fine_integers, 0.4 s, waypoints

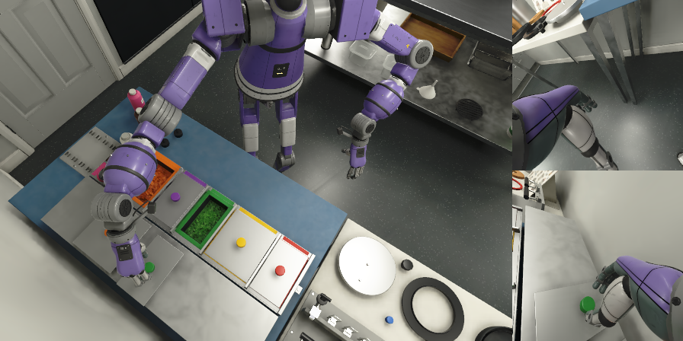R 600 -507 1015, 0 0 -100, 100 0 0, 41, tips 15 19 125, 24 75 125, 6 75 125, -10 40 66. L 273 279 750, -25 0 -97, -97 1 25, 96, tips 15 12 123, 21 -106 124, 4 -106 125, -13 -107 122. Base. Camera 793 -260 1894, -43 11 -89, 19 98 3
59962,-50722,101486,22248,22175,31,4055,1488,1903,12462,2384,7464,12518,643,7452,12518,-980,4032,6573,27320,27885,75029,20820,-20942,-2596,9600,1507,1200,12309,2108,-10568,12423,399,-10621,12529,-1252,-10689,12155,0,0,0

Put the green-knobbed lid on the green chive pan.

60020,-50680,98627,22251,22160,6,2965,1594,2880,12264,2382,7121,12418,641,7085,12417,-980,4031,6494,27321,27888,75026,20819,-20941,-2596,9600,1507,1200,12308,2108,-10565,12424,399,-10619,12530,-1252,-10690,12154,3,-2,1
